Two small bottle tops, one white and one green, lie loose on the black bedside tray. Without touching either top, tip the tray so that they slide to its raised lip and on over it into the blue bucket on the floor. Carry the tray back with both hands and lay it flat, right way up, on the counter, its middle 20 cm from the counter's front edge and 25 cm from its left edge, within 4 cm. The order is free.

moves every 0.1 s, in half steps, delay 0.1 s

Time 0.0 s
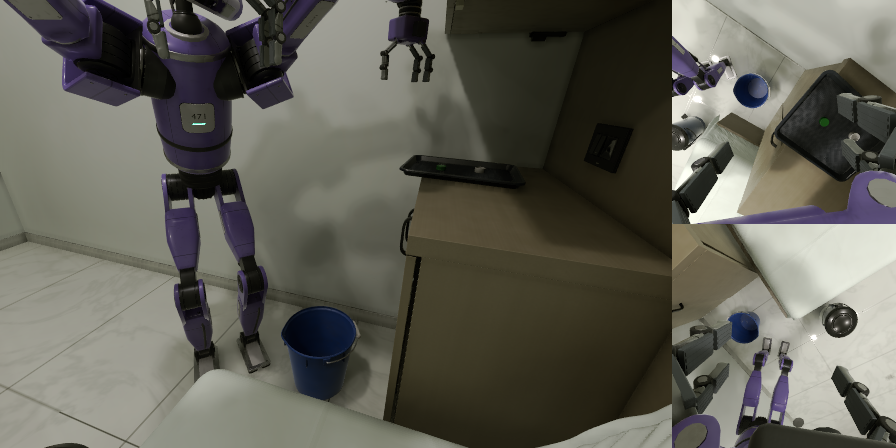C523 R458493371500600500411500454128e375445370 L550491511500600500589500546128e504437442

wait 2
R500502500 L500502500
Re498494500 Le500494498
Re498488500 Le500488498
Re498486500 Le500484498
R500504500e498486498 L500502500e500484498
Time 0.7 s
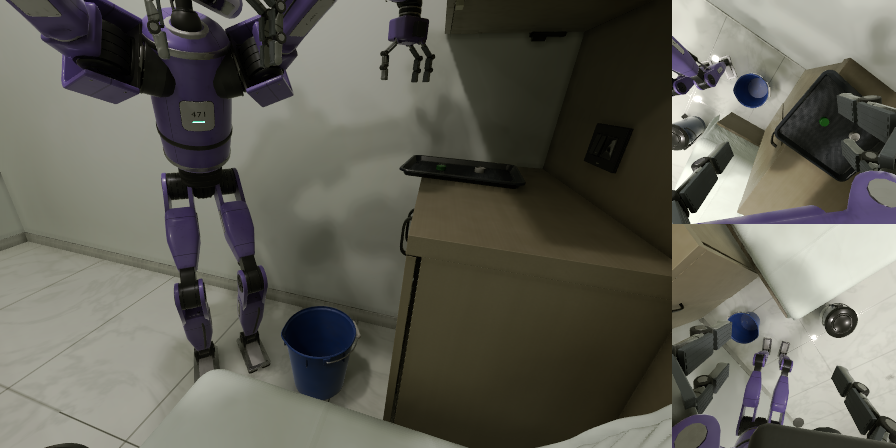C523 R458493371500600500411500454128e375444370 L550491511500600500589500546128e504436441

Re498482500 Le498480498
Re498478500 Le498478498
Re496478500 Le498474498
R500502500e496474502 Le498470500
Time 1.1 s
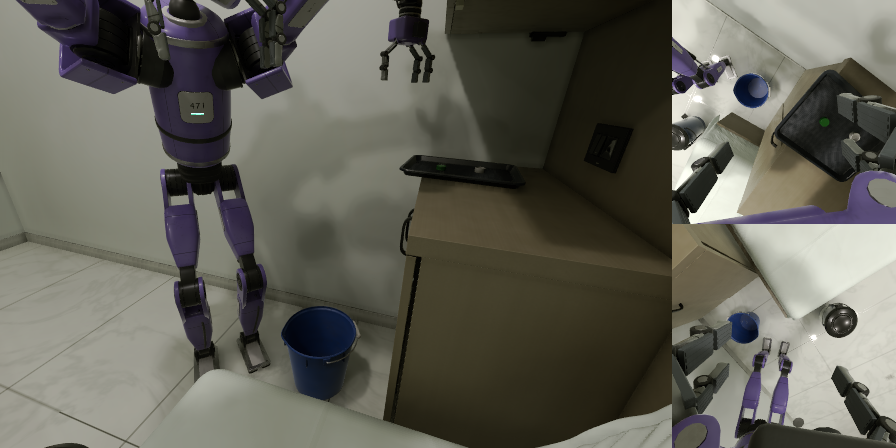C523 R458493371500600500411500454128e374440370 L550491511500600500589500546128e503432441

Re498474502 Le496470500
Re498474504 Le496470500
Re498474504 Le496470502
Re499474506 Le496470504
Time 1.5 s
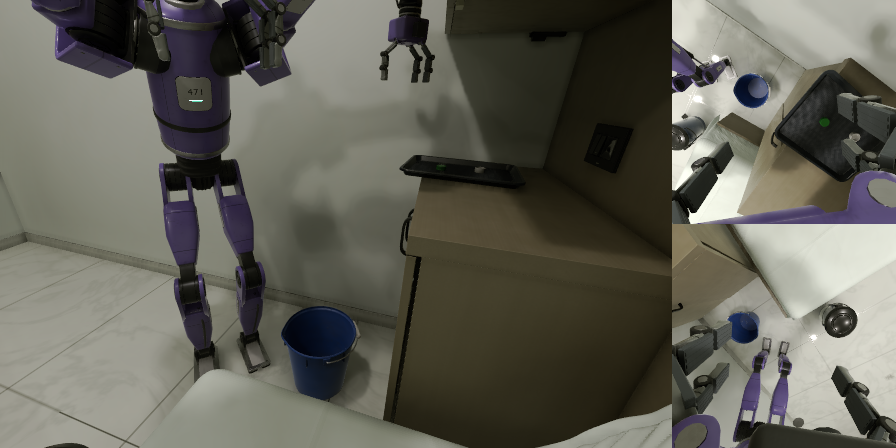C523 R458493371500600500411500454128e374434371 L550491511500600500589500546128e503425442

Re499476506 Le496472504
Re501474508 Le494470505
Re501472510 Le495468507
Re501470512 Le493464511
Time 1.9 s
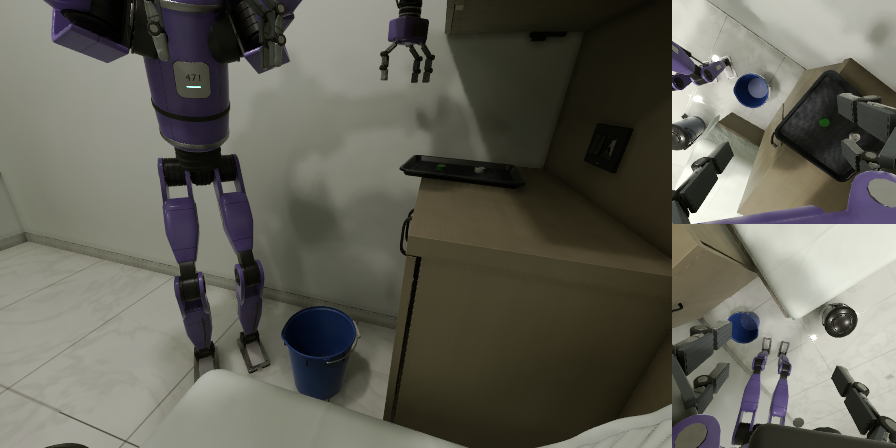C523 R458493371500600500411500454128e374429372 L550491511500600500589500546128e502419443

Re502472514 Le491466511
Re502474516 Le491466513
R500496500e502468522 L500498500e488460517
Re504476520 Le490468515
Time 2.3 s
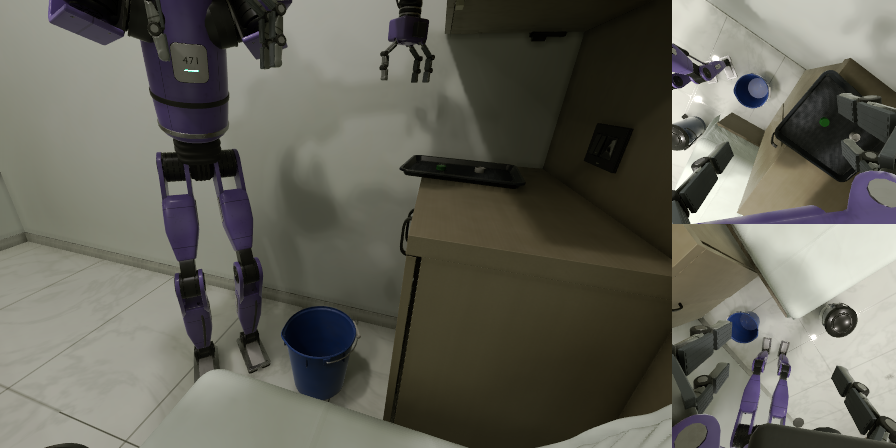C523 R458493371500600500411500454128e375422375 L550491511500600500589500546128e501411446

R500498500e502482516 L500498500e491478513
Re501492510 Le495486509
R502494498
hold
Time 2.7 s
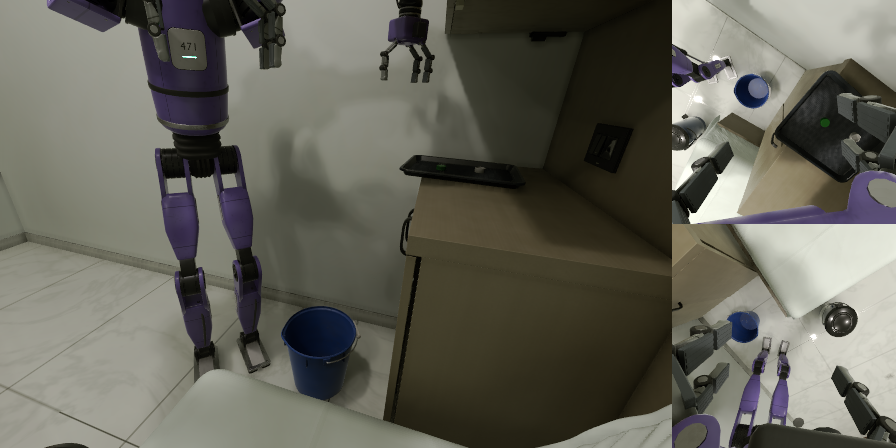C523 R458493371500600500411500454128e375418379 L550491511500600500589500546128e499405449

hold
hold
hold
hold
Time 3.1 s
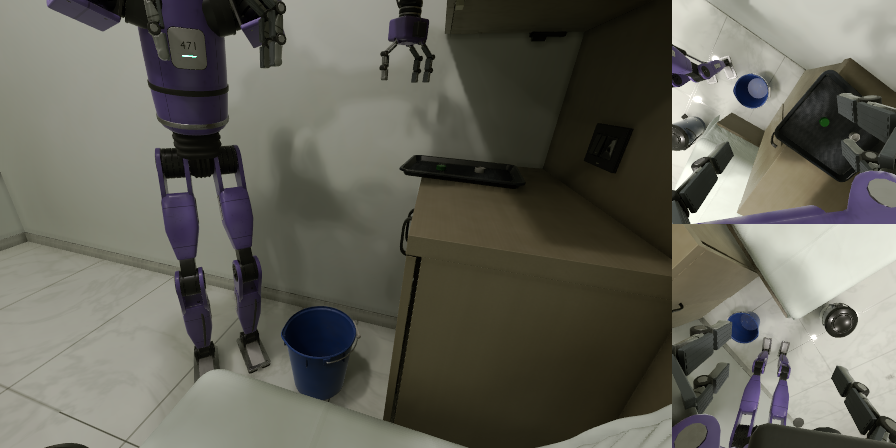C523 R458493371500600500411500454128e375418379 L550491511500600500589500546128e499405449

R504504504500500498460 L507518487501504492460
R509512507501498494460 L513540474504508479460
R513524513503496490460 L514568466511508469460
R520530516502494486500 L510586467516510460500
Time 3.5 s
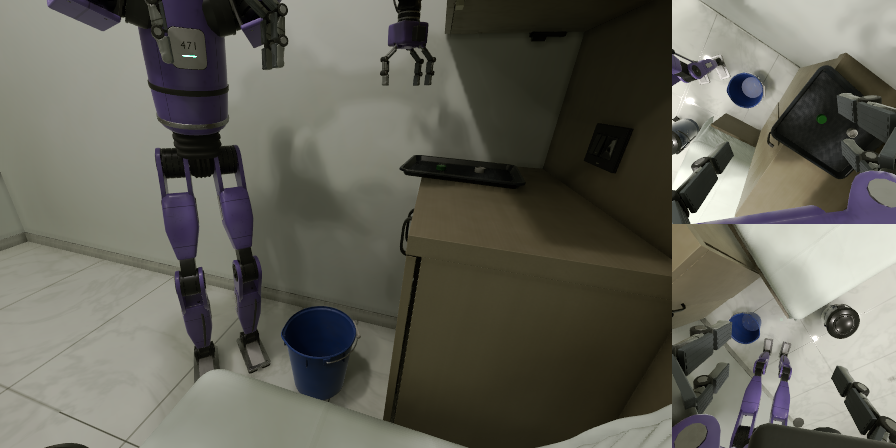C523 R459494372502600500412502453127e375419379 L552496508507600501590493543128e497407446

R522536522502492484460 L498592484526508457460
R525538525504492483460 L487586507531504456460
R527540527504492481460e492526497 L480584524532506458460e419684424
R530544531506492479460e491530495 L485584530530514459461e397752441
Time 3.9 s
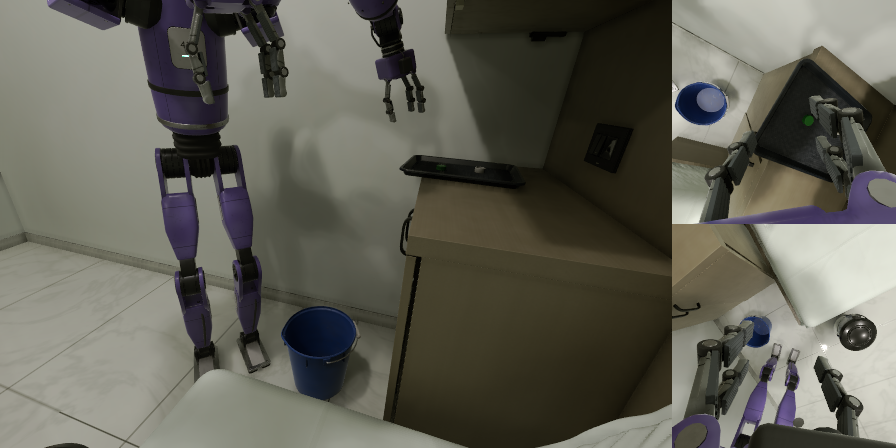C523 R464502377513599503415513449088e373425377 L552515505537592516585460534068e486423432

R532548535506492477460 L494590521520526462500e404756484
R530556539506492477468 L502592516509538469500e424732526
R535550541505492475500 L511576523501546476500e451712566
R535552543505492473500 L513562531497550486500e475696599
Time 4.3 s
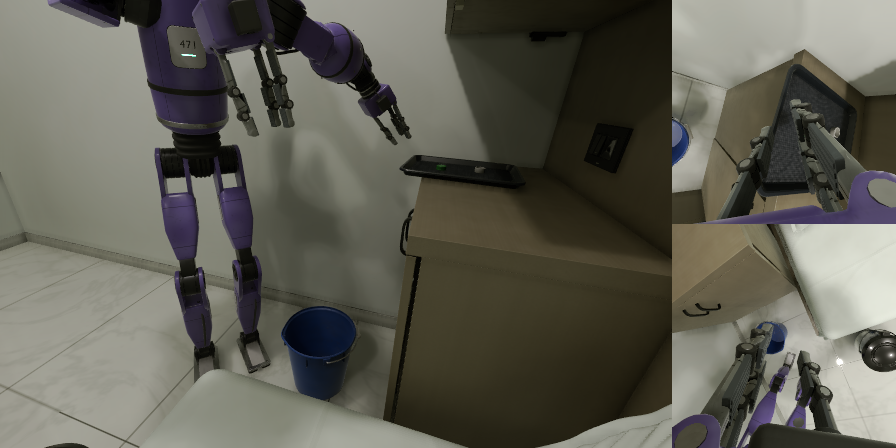C523 R471513384528596508421528445038e372433376 L551534509563575520575434512029e467474427

R535558546505492473500 L518540534496552498500e505668620
R535554546505492473500 L522518534495554507500e533634633
R535554546505492473500 L529506525496552517500e549600636
R533554545505492475500 L530500517499546524500e554574629
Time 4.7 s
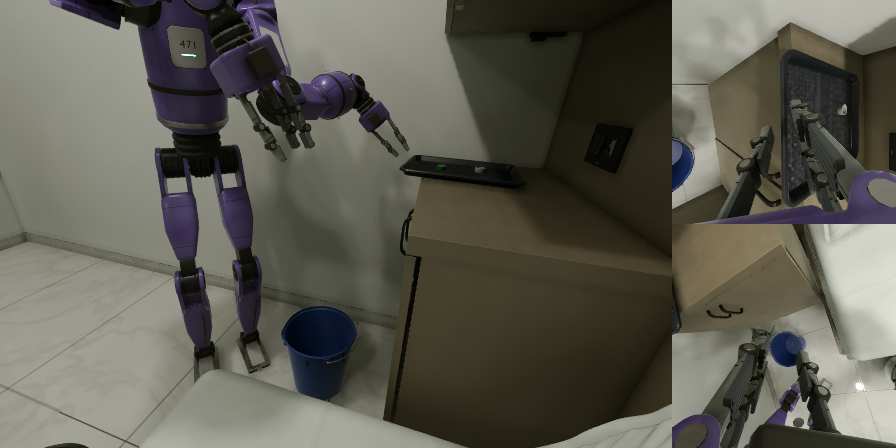C523 R478525393545588514432544442038e371444375 L555543516567574493572432486029e467509451

R526542539506494479500 L521496510503534524500e544550606
R515530527504498485500 L513494509504524520500e531534581
R507514513501498492500 L506494503501512512500e517516546
hold
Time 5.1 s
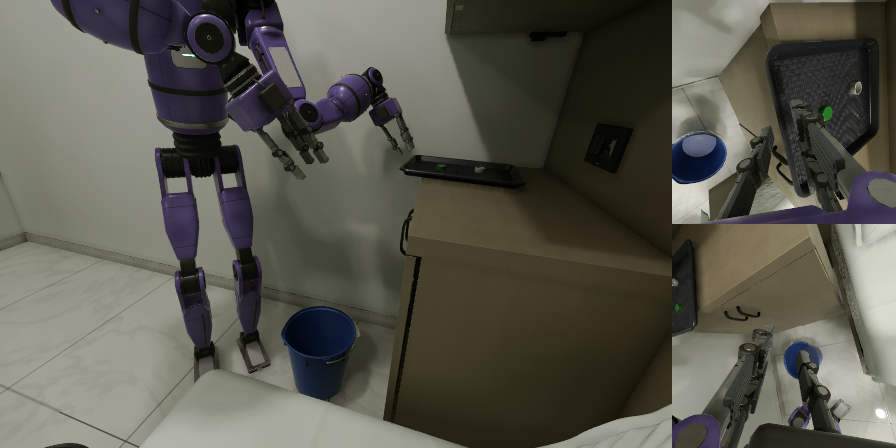C523 R484534402558579519442556441038e371456376 L560542519549584479577446465029e477521475

hold
hold
hold
hold
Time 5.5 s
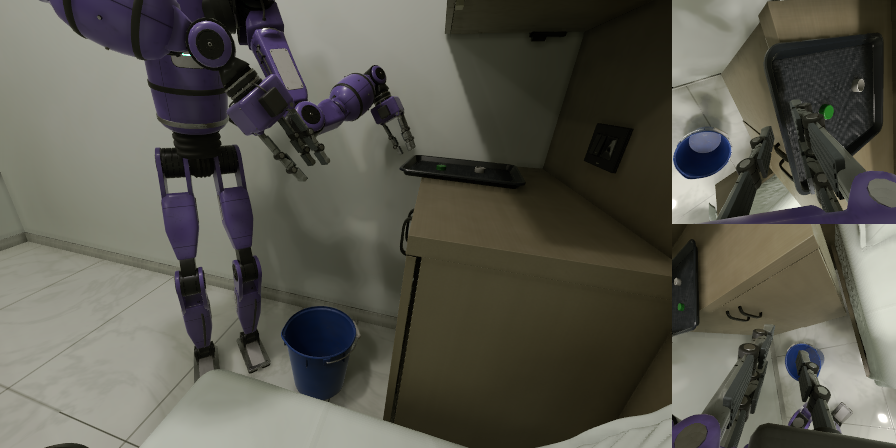C523 R485535402558579519443556440038e371456376 L560542519548585478577447465029e477522475

hold
hold
R502504504502500496500 L508514497
R505510510501500494500 L513528495500498500490
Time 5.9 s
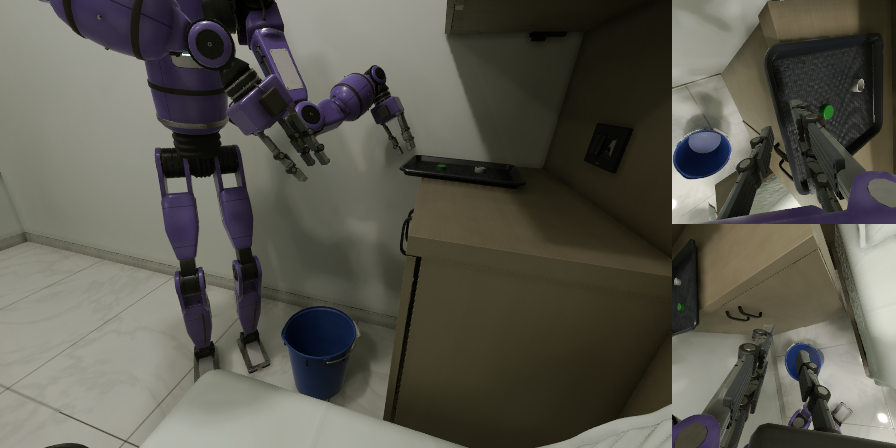C523 R484534402558579519443556440038e371456376 L560542519548585478577447465029e477522475

R510520519503498490500 L517534492
R517526528502496486500 L517530492e497498494
R517530530502498484500 L515524494
R517526530502498486500 L512518495
